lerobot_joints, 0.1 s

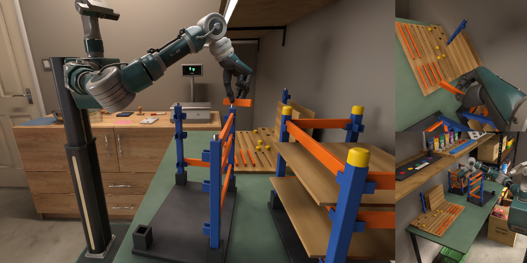R joints 82 49 -52 77 76 -88 -10, 641 -282 280, -3 -13 -99, 86 50 -9, 3, tips 14 38 124, 23 55 125, 6 56 125, -11 42 56, -22 42 51. Torso joints 745. Base. Camera 569 -986 400, -7 95 -31, 100 7 -2
{"j1.pos": 82.5, "j2.pos": 48.8, "j3.pos": -52.2, "j4.pos": 77.4, "j5.pos": 75.6, "j6.pos": -87.6, "j7.pos": -9.5, "grip.pos": 3, "thumb_x.pos": 14.4, "thumb_y.pos": 37.8, "thumb_z.pos": 123.9, "index_x.pos": 23.3, "index_y.pos": 55.2, "index_z.pos": 125.1, "middle_x.pos": 6.3, "middle_y.pos": 55.8, "middle_z.pos": 125.0, "ring_x.pos": -10.5, "ring_y.pos": 42.4, "ring_z.pos": 55.8, "little_x.pos": -22.1, "little_y.pos": 41.8, "little_z.pos": 51.4, "t1.pos": 745.5, "forward.pos": 0.0, "left.pos": 0.0, "turn_left.pos": 0.0}

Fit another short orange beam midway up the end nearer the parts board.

{"j1.pos": 84.0, "j2.pos": 53.2, "j3.pos": -49.0, "j4.pos": 76.2, "j5.pos": 83.0, "j6.pos": -93.0, "j7.pos": -21.9, "grip.pos": 0, "thumb_x.pos": 16.5, "thumb_y.pos": 55.8, "thumb_z.pos": 116.9, "index_x.pos": 21.5, "index_y.pos": 45.7, "index_z.pos": 121.2, "middle_x.pos": 5.6, "middle_y.pos": 47.2, "middle_z.pos": 120.9, "ring_x.pos": -10.8, "ring_y.pos": 42.7, "ring_z.pos": 55.5, "little_x.pos": -21.6, "little_y.pos": 41.7, "little_z.pos": 51.3, "t1.pos": 745.4, "forward.pos": 0.0, "left.pos": 0.1, "turn_left.pos": 0.0}
